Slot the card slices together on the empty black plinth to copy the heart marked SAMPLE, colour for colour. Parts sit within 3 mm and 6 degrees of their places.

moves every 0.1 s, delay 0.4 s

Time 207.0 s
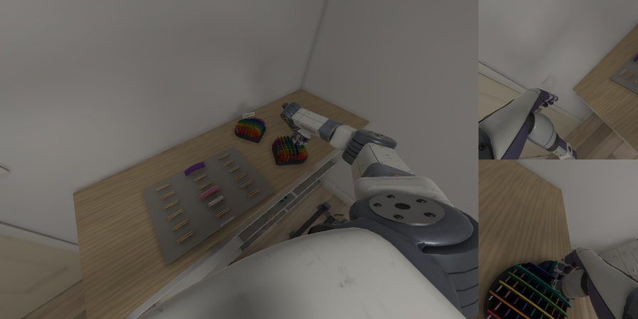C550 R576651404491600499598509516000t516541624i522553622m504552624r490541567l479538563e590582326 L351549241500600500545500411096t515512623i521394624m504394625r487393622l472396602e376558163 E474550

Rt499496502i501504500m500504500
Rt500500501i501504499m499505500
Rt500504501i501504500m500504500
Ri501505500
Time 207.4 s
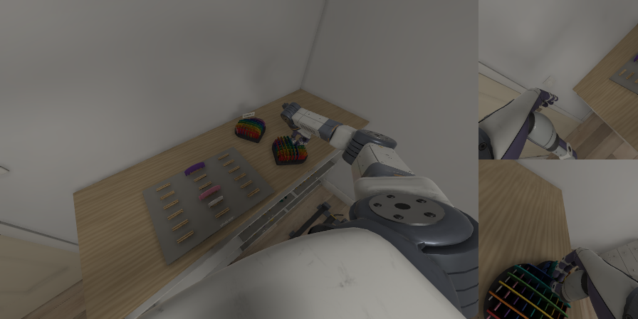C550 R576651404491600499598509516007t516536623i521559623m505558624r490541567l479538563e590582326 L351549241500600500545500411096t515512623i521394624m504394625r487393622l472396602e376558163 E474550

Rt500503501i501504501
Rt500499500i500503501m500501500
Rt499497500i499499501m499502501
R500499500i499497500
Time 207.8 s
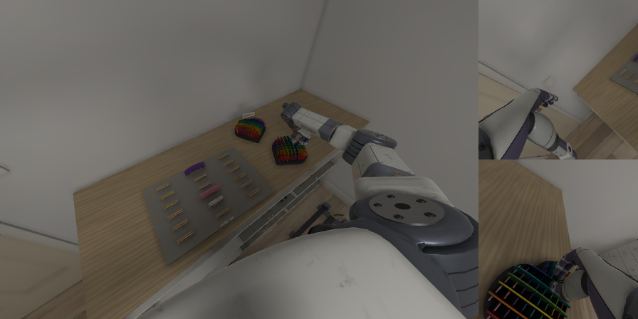C550 R576651404491600499598509516010t516539624i522564622m505563624r490541567l479538563e590582326 L351549241500600500545500411096t515512623i521394624m504394625r487393622l472396602e376558163 E474550

R500493500t499497500i499497501
R498486499500499500500t499495500
R490483492500493500500t500497500i500500501
R479485483500485500500t500499500i500501501m500501500
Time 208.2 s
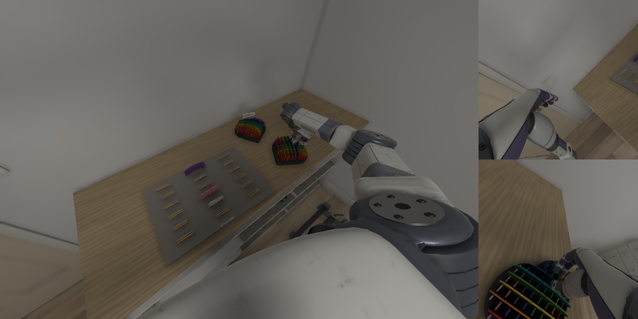C550 R576651404491600499598509516012t516538624i522566623m504565624r490541567l479538563e590582326 L351549241500600500545500411096t515512623i521394624m504394625r487393622l472396602e376558163 E474550

R467492473501479500500t500501500i500502501e520491489
R457499466501475499500e517494489
R452504462501473499500e511498492
R451504462501473500500
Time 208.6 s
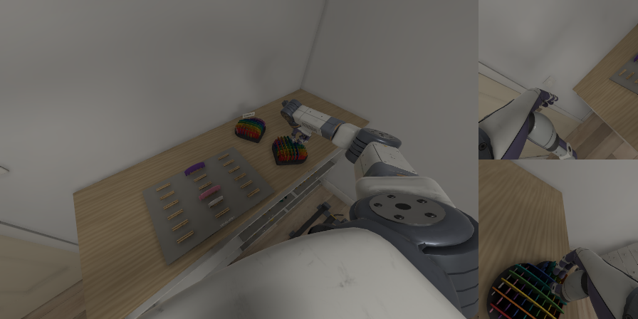C551 R573645401491600499597509524016t515534624i521564624m504565625r490541567l479538563e595580324 L351549241500600500545500411096t515512623i521394624m504394625r487393622l472396602e376558163 E474550

R451504462501473500500
R452504463501473500500
R452504463500473500500
R452503463501473500500
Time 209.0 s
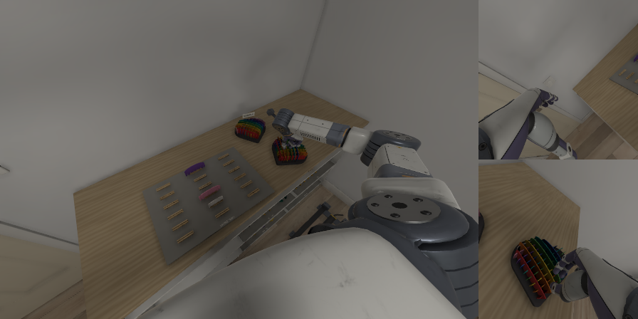C550 R554645387493600498581507558016t515535624i521566625m504566625r490541567l479538563e600579320 L351550241500600500545500411096t515512623i521394624m504394625r487393622l472396602e376558163 E474550

R452504463501473499500e490509504
R451504462501472499500e487509506
R450503462501472500500e484512506
R451503462501473500500e481514506
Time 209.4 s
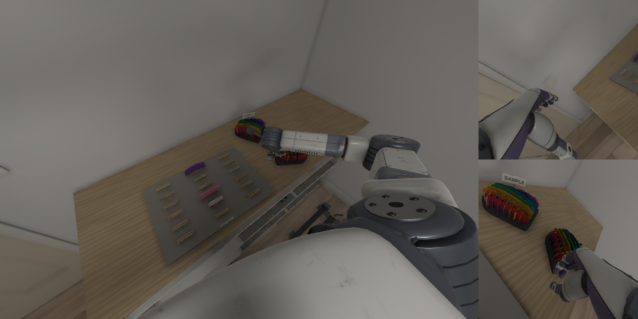C550 R533646370495600497551505586016t515535624i521566625m504566625r490541567l479538563e599582320 L351549241500600500545500411096t515512623i521394624m504394625r487393622l472396602e376558163 E474550

R451503462501473500500e478515507
R451503462501472500500e475515507
R452504462501472499500e472515507
R453503463501473499500e470513507
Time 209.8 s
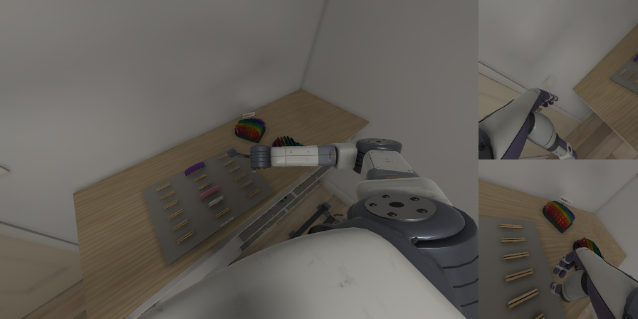C550 R512648354497600498512503599016t515535624i521566625m504566625r490541567l479538563e592587323 L351549241500600500545500411096t515512623i521394624m504394625r487393622l472396602e376558163 E474550

R456503466501476500500e471512506
R462502471501479500500e474509505
R471502477500484500500e478507504
R480501485500490500500
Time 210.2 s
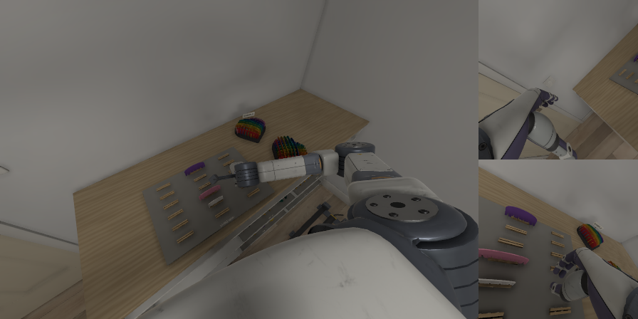C551 R491649337500600499470501595016t515535624i521566625m504566625r490541567l479538563e579594326 L351549241500600500545500411096t515512623i521394624m504394625r487393622l472396602e376558163 E474550

R490501492500495501500
hold
R501500500500500500500
hold
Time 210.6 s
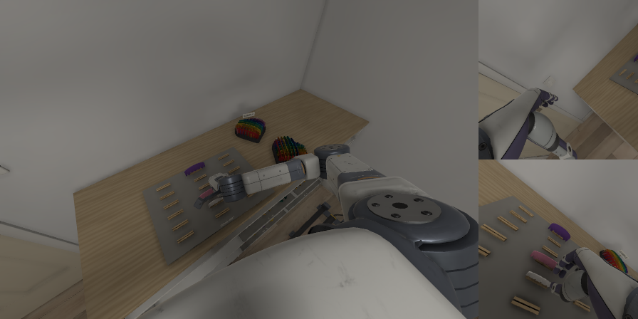C550 R476650325501600500445500583016t515535624i521566625m504566625r490541567l479538563e569597328 L351550241500600500545500411096t515512623i521394624m504394625r487393622l472396602e376558163 E474550

hold
R499507502
R498513503
R498516501
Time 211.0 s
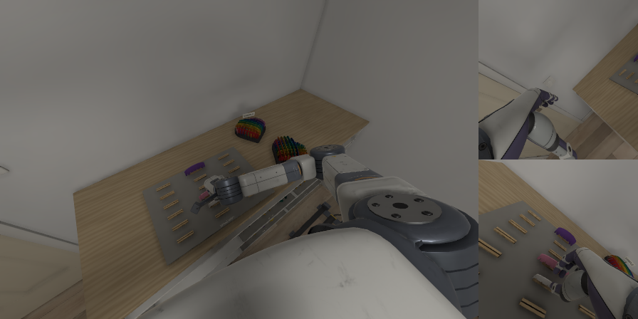C550 R474650324500600500443500582016t515535624i521566625m504566625r490541567l479538563e569597328 L351549241500600500545500411096t515512623i521394624m504394625r487393622l472396602e376558163 E474550

R499515500
R500513501
R499509501
R499505501
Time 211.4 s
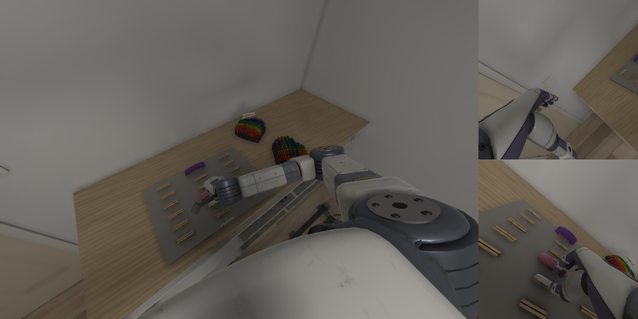C550 R474654325500600500443500582016t515535624i521566625m504566625r490541567l479538563e569599326 L351549241500600500545500411096t515512623i521394624m504394625r487393622l472396602e376558163 E474550

hold
R500500500
hold
Rt501508499i500496501m500496501
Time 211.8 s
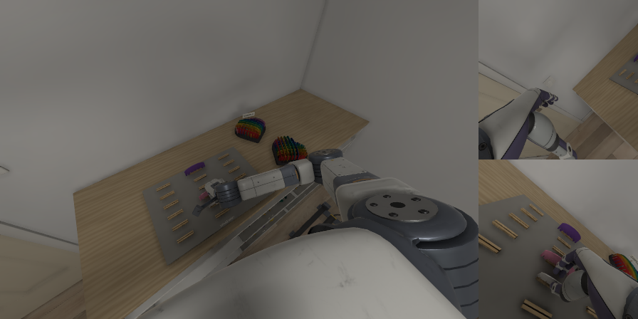C550 R473659325500600500443500582016t515535624i521566625m504566625r490541567l479538563e568601325 L351549241500600500545500411096t515512623i521394624m504394625r487393622l472396602e376558163 E474550

Ri501493499
Ri500492498m500496501
Rt500505499i500492498m500495500
Rt500506498i499492498m500494499
Ri500493498m500494499
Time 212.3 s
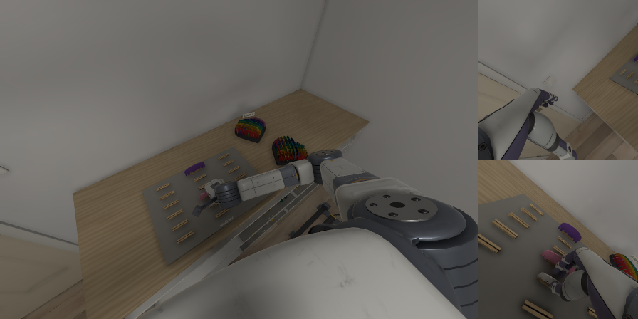C550 R473659325500600500443500582008t516540624i521563626m504564626r490541567l479538563e568601325 L351549241500600500545500411096t515512623i521394624m504394625r487393622l472396602e376558163 E474550

Rt500505498i499492497m500494498
Ri499492497m500495499
Ri499492497m500496499
Rt501507497i500492496m501494497
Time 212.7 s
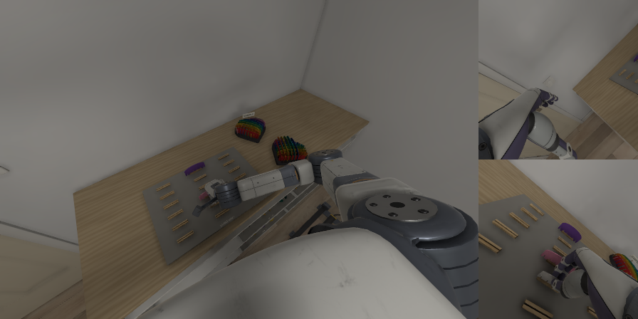C550 R473659325500600500443500582000t515542624i521555624m504557625r490541567l479538563e568601325 L351549241500600500545500411096t515512623i521394624m504394625r487393622l472396602e376558163 E474550

Rt501509496i500492496m501493496
Rt502511496m501493496
hold
R500499500
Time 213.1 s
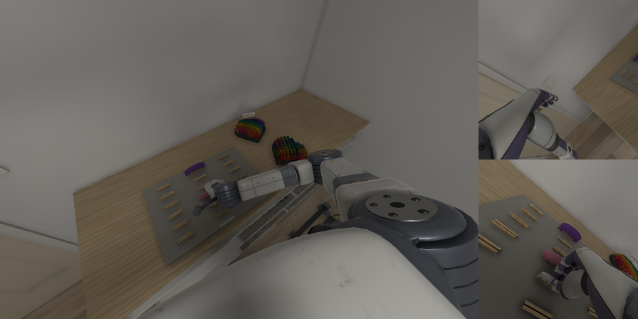C550 R473659325500600500443500582000t515540624i521553623m504554625r490541567l479538563e568601325 L351549241500600500545500411096t515512623i521394624m504394625r487393622l472396602e376558163 E474550

R500493500
R502486501500501500500
R510482507499507500500e507490505
R521482514499513501500
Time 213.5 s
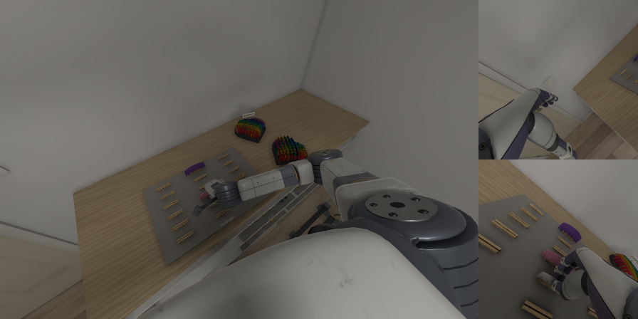C550 R473659325500600500443500582000t516540624i521552622m505552624r490541567l479538563e568601325 L351549241500600500545500411096t515512623i521394624m504394625r487393622l472396602e376558163 E474550

R535486523499519501500
R546492529499524500500
R551494532499525500500e534484494
R552494533498526500500e534481494
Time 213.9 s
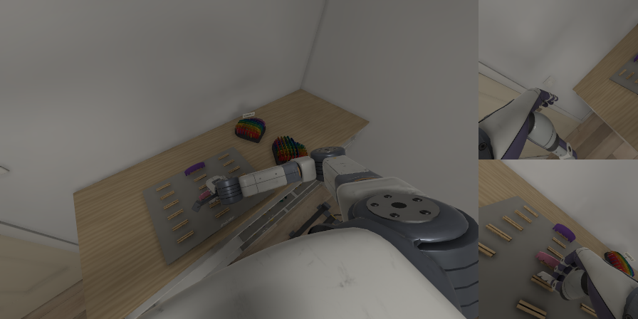C550 R478652328499600500451500587000t516540624i521552622m505552623r490541567l479538563e572597327 L351549241500600500545500411096t515512623i521394624m504394625r487393622l472396602e376558163 E474550

R551494534498526500500e531481493
R552494534499526500500e529482491
R552494533499526500500e526482491
R551494532499526500500e523482492
